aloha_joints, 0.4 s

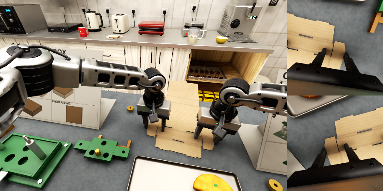R joints 88 48 -101 105 -94 75 -111, 432 -187 15, 2 6 -100, 19 98 6, 58. L joints 93 11 -108 80 -81 70 -124, 465 0 15, -2 -7 -100, 19 98 -7, 56. Torso joints 400. Base. Camera 125 8 427, 79 8 -61, 10 -99 0
[1.625, 0.199, -1.888, 1.402, -1.417, 1.219, -2.167, 0.51, 1.538, 0.830, -1.765, 1.841, -1.633, 1.306, -1.933, 0.52, 0.400, 0.000, 0.000, 0.000]

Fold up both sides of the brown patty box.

[1.607, 0.257, -1.881, 1.394, -1.415, 1.223, -2.409, 0.50, 1.532, 0.777, -1.780, 1.933, -1.679, 1.271, -1.609, 0.50, 0.404, 0.000, 0.000, 0.000]
